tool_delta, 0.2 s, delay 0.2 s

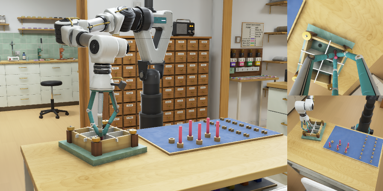R -145 300 1076, -3 100 -2, -86 -4 -51, 7, tips 0 -8 199, 10 6 199, -8 5 199. Base. Camera 1145, 0 16 99, 100 0 0

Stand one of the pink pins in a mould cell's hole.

R500500504500500500493t500508497i485493494m515494494 B500500500
